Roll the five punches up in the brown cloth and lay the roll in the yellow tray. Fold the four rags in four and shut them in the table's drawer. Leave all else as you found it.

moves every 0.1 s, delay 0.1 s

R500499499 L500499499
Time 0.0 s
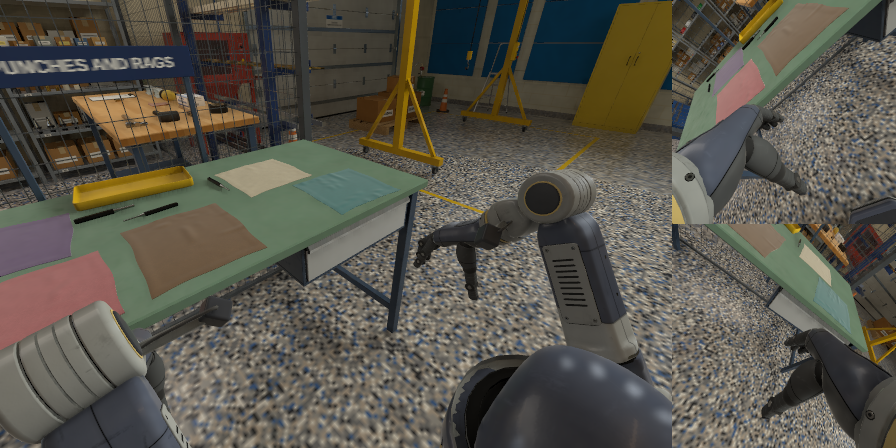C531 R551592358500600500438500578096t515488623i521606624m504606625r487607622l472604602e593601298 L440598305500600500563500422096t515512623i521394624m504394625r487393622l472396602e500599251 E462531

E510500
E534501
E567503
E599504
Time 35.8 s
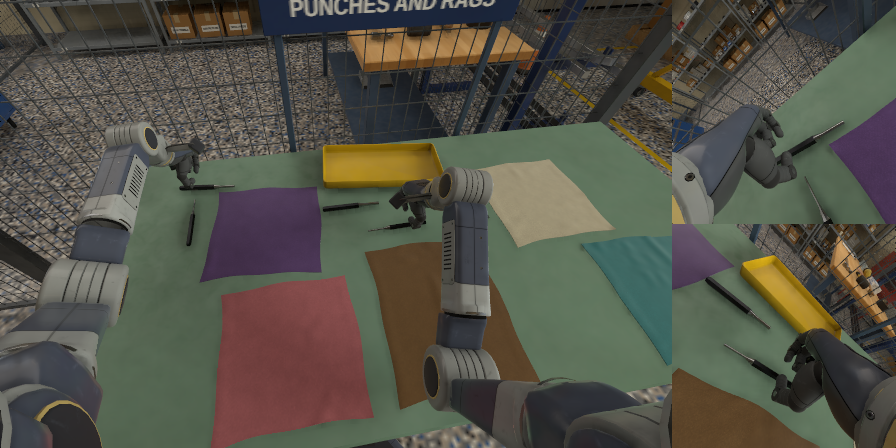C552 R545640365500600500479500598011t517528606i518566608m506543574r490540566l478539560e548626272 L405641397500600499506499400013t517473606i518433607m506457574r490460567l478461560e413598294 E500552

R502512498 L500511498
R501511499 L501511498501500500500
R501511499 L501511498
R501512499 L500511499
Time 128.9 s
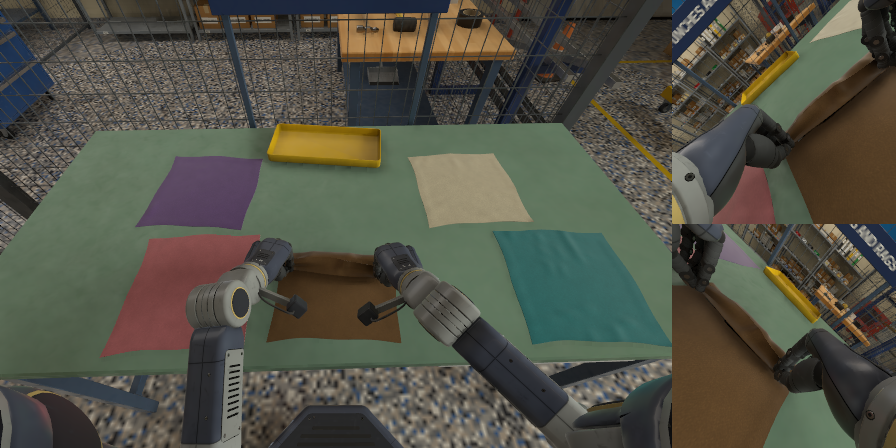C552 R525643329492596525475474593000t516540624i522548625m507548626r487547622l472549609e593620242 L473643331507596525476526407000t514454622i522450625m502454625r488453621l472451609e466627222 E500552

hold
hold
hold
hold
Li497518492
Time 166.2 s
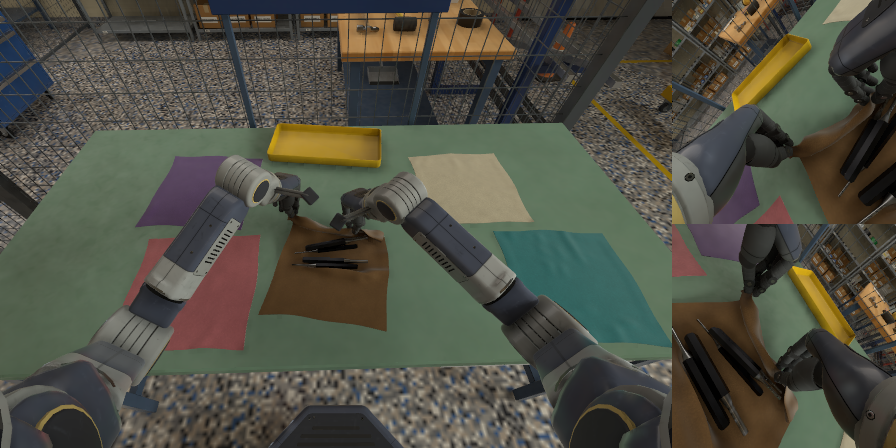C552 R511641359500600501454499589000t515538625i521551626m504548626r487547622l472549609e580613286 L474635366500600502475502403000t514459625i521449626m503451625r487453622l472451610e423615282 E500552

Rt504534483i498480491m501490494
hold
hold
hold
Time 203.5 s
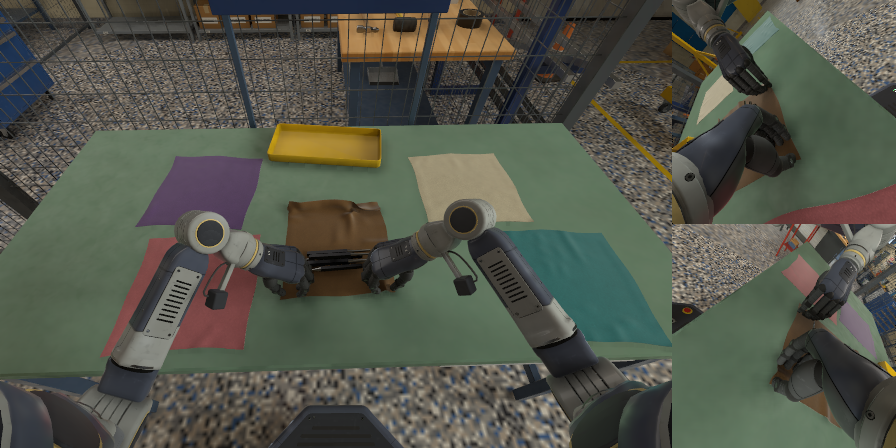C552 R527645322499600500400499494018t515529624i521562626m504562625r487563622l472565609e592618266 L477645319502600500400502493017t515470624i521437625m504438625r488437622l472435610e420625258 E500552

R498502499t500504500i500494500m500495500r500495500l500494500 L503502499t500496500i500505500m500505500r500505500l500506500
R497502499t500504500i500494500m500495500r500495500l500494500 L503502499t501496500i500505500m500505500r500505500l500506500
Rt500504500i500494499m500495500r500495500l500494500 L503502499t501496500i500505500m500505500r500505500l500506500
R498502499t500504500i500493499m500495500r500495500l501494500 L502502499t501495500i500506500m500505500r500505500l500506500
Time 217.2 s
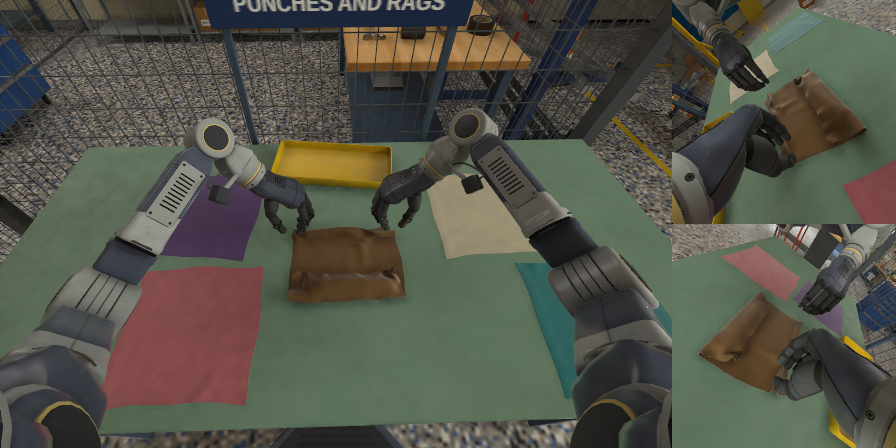C552 R531629353499599489400498494025t515527624i521567625m504567625r487567622l473569610e591594297 L477630349502599490400502494026t515474624i521433625m504433625r488432622l473430610e414602292 E500552

R489516516506501500500 L510516514507500500500
R488516516507501500500 L510518513507500501500e506501503
R489517514507501500500 L509518511506500501500
R494518509 L505518507504500500500
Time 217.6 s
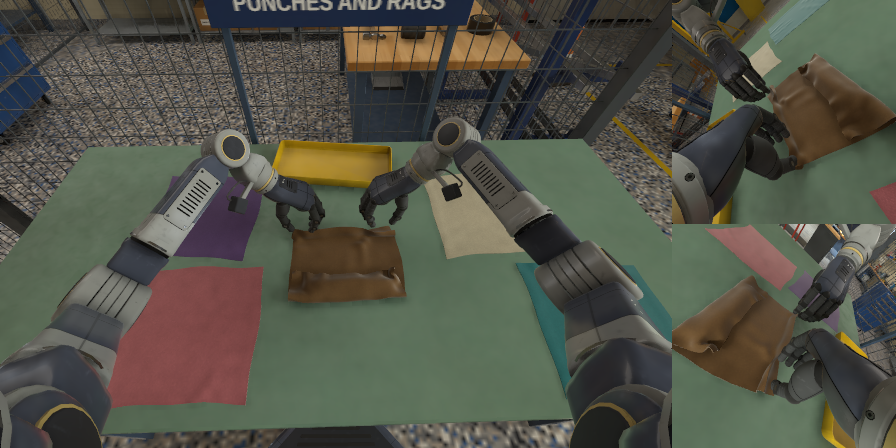C552 R526637361499600498400499495031t515524624i521570625m504570625r487571622l473573610e587595298 L481637355501600499400501494031t515476624i521430625m504430625r488429622l473428610e417603293 E500552

R498518503502500501500 L502517502
R499511499 L500510500
R500503499
hold
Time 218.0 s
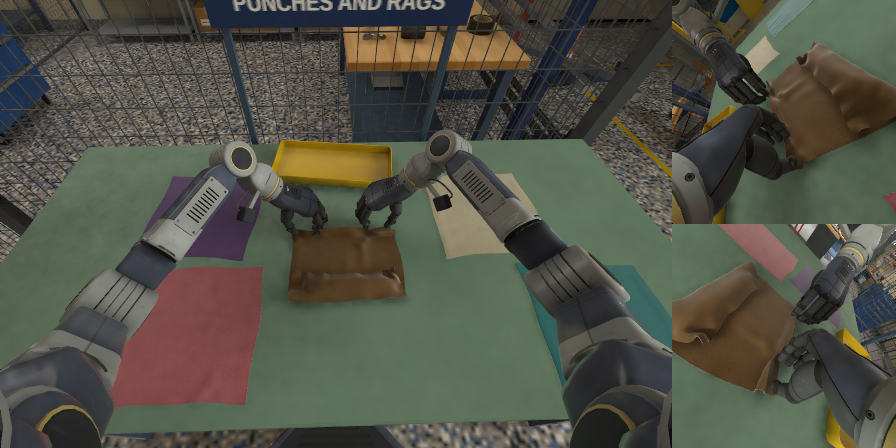C552 R526642362498600500400498495031t515524624i521570625m504570625r487571622l473573610e586597298 L482642356502600500400502495031t515476624i521430625m504430625r488429622l473428610e418604292 E500552

hold
hold
hold
hold
R499499499
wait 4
R500501498 L500502499
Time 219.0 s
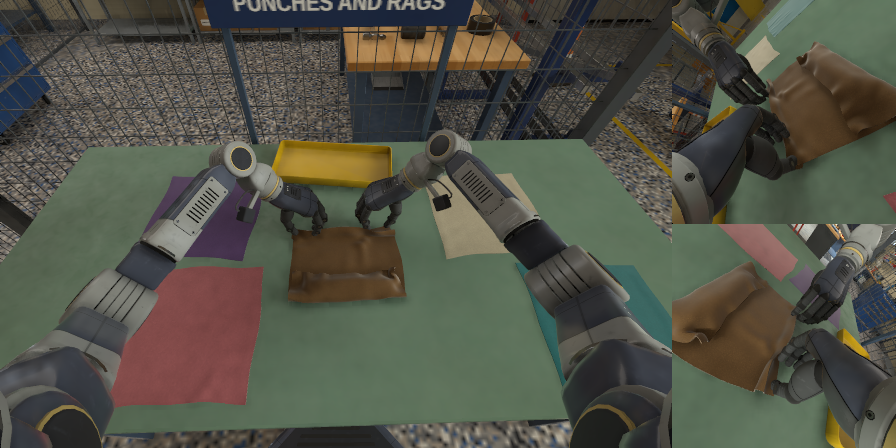C552 R526642362498600500400498495031t515524624i521570625m504570625r487571622l473573610e586597298 L482642356502600500400502495031t515476624i521430625m504430625r488429622l473428610e418604292 E500552

R500503498 L500504499
R500505499 L500505498
R500506499 L500505498
R500505499 L500505499
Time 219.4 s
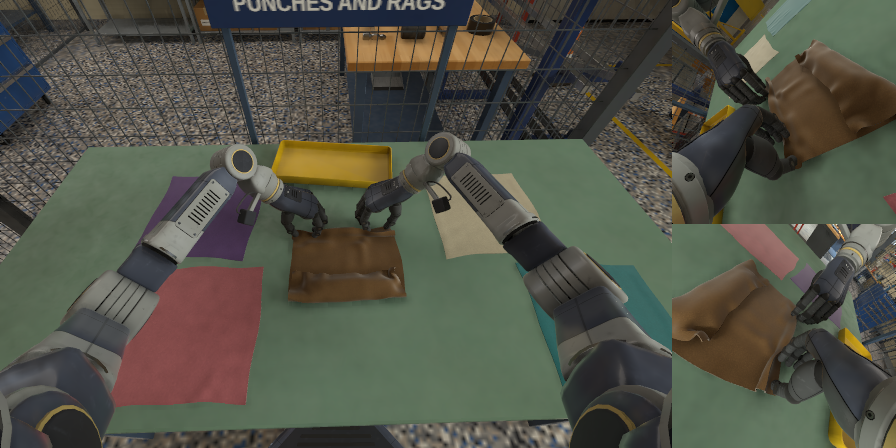C552 R526644362498600500400498495031t515524624i521570625m504570625r487571622l473573610e585597298 L482644356502600500400502495031t515476624i521430625m504430625r488429622l473428610e418605292 E500552

R500504499 L500504499
L500502499
Lm500500501
Lt500501500
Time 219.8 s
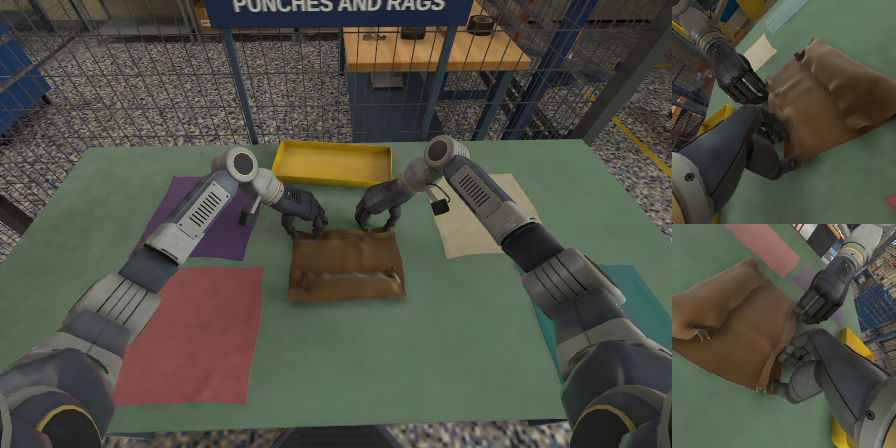C552 R526645362498600500400498495031t515524624i521570625m504570625r487571622l473573610e585598298 L482645357502600500400502494031t515476624i521430625m504430625r488429622l473428610e419606292 E500552

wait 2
Rt500505500i500496500m500496500r500495500l500496500 L501502499t499497500i500503500m500504500r500505500l500503500
R499501499t500506500m500495500r500494500 Lt500496500i500504500m500505500r500506500l500504500
R498501499i500496500m500495500l500495500 L502502499i500504500m500505500r500506500l500505500
R497502499500500500500t500505500i500496500m500495500r500494500l500495500 L502501499t500497500i500504500m500505500r500506500l500505500
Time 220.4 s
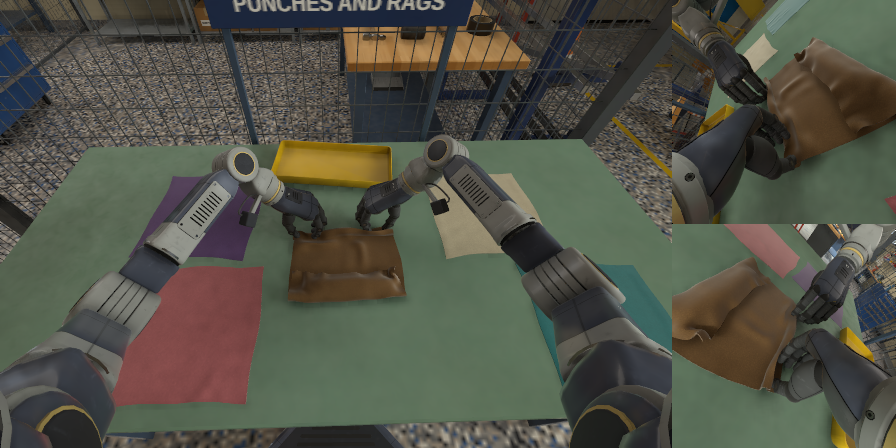C552 R525645362498600500400498495022t515528624i521566625m504565625r487565622l472569610e585598298 L482645357502600500400502494024t515473624i521434625m504435625r488435622l473431610e419605292 E500552

Rt500504500i500496500m500495500r500494500l500494500 L502501499t500497501i500504501m500505500r500506500l500506500
R498501499t500504500i500496500m500495500r500494500l500494500 L502501499t500497500i500504500m500505499r500506500l500506500
R498501499t500504500i500495500m500495500r500494500l500494500 L502502499t500496500i500505500m500506500r500506500l500506500
R498501499t500504500i500495500m500495500r500494500l500494500 L502502499t500495500i500506500m500505500r500506500l500506500
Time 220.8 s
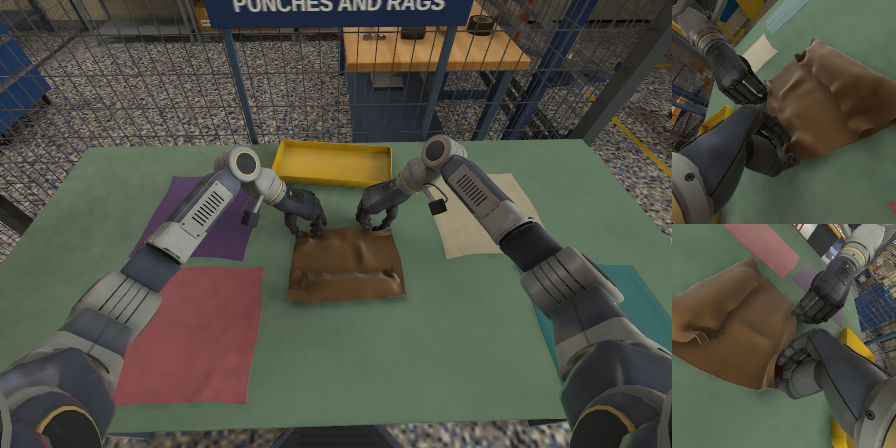C552 R524645362498600500400498495011t515534624i521560625m504559626r487557622l472560610e584598298 L483645357502600500400502494014t515470624i521440625m504442625r487443622l472440610e419605292 E500552

R497501499t500504500i500495500m500495500r500494500l500494500 L502501499i500505500m500505500r500506500l500506500
Rt500504500i500495500m500495500r500494500l500494500 L502502499t501495500i500506500m500506500r500506499l500506499
R498501499t500504500i500495500m500494500r500494500l500494500 L502502499t501494500i500507500m500505500r500506499l500506499
R498501499t500504500i500494500m500494500r500494499l501494500 L502502499t501493500i500507500m500505500r500505500l500506500
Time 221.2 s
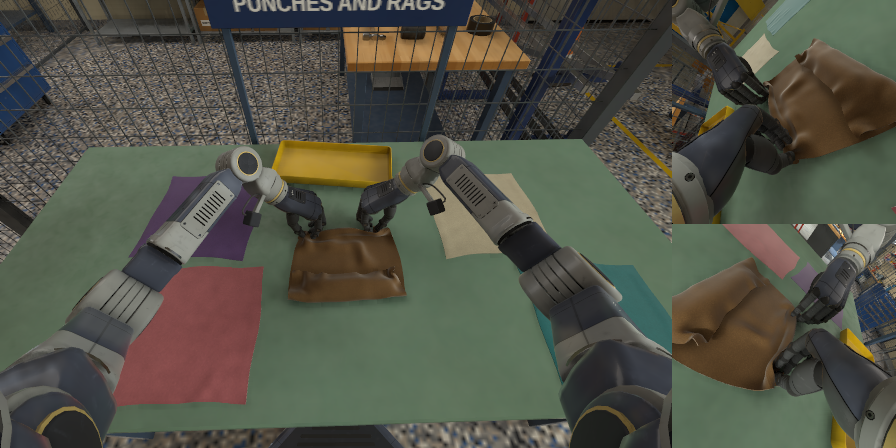C552 R524645362498600500400498495001t515537624i521555626m504552626r487550622l472553610e584598298 L484645357502600500400502494005t514466625i521445627m504448626r487451621l472447609e420605293 E500552

R498501499t500505500i500494500m500494500l501495499 L502502499t501498499i500509498m500506499l500505500
R498501499t500506500i500494499m500494499 L502502499t501492498m500503499
R498502499t501504499i499497499m500497498 Lt503479493i499512495m501506497
Rt502516495i499491497m501493497 Lt504468487i498516493m501507496
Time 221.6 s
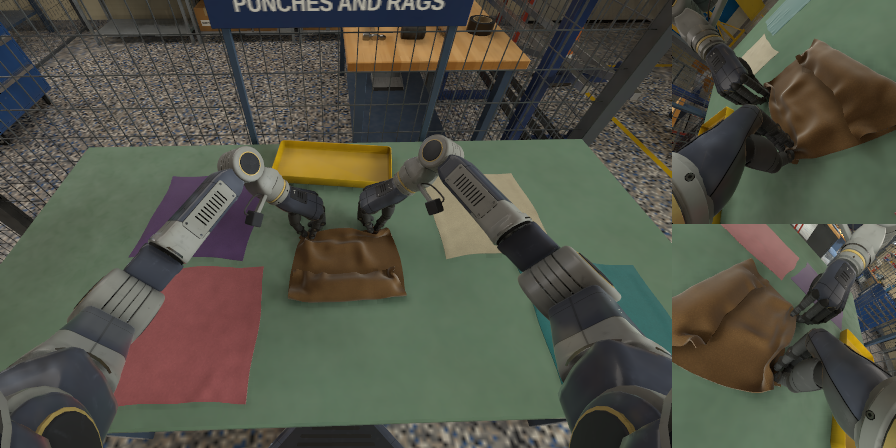C552 R523645362498600500400498495000t515538626i521551626m503550627r487547621l473549609e584598299 L485645357502600500400502494000t514463624i522450626m504450625r487453622l472451609e420605293 E500552

Rt503528488i498485494m501490495 Lt505467485i497518492m501508495
Rt505535483i498481492m501488494 Lm500509495
Li498519491
Rt505528485 Lt505468484i497519491m501510495
